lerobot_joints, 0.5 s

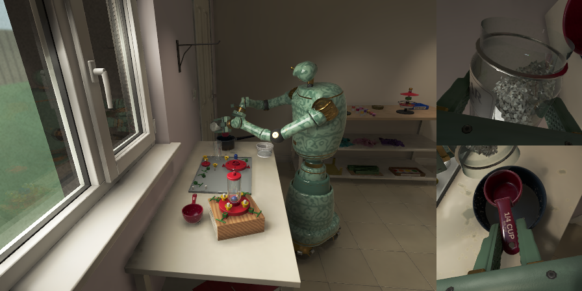R joints 60 52 -48 111 86 -88 -135, 565 -226 961, 50 28 -82, 48 -88 -1, 20. L joints 60 -12 -44 58 23 -34 96, 698 -155 990, 76 -59 -26, -3 38 -93, 78. Torso joints 295. Base. Camera 754 1588 1525, -4 -93 -37, -100 5 -4
{"right_j1.pos": 60.2, "right_j2.pos": 51.6, "right_j3.pos": -47.7, "right_j4.pos": 111.1, "right_j5.pos": 85.9, "right_j6.pos": -87.6, "right_j7.pos": -135.2, "right_grip.pos": 18, "left_j1.pos": 60.5, "left_j2.pos": -11.6, "left_j3.pos": -43.6, "left_j4.pos": 58.4, "left_j5.pos": 23.0, "left_j6.pos": -34.4, "left_j7.pos": 96.0, "left_grip.pos": 71, "t1.pos": 294.7, "forward.pos": 0.0, "left.pos": 0.0, "turn_left.pos": 0.0}

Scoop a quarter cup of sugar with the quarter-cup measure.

{"right_j1.pos": 60.2, "right_j2.pos": 51.6, "right_j3.pos": -47.6, "right_j4.pos": 111.2, "right_j5.pos": 85.8, "right_j6.pos": -87.5, "right_j7.pos": -135.2, "right_grip.pos": 0, "left_j1.pos": 59.1, "left_j2.pos": -12.0, "left_j3.pos": -44.0, "left_j4.pos": 60.8, "left_j5.pos": 16.0, "left_j6.pos": -34.2, "left_j7.pos": 95.3, "left_grip.pos": 62, "t1.pos": 294.8, "forward.pos": -0.1, "left.pos": 0.1, "turn_left.pos": 0.0}
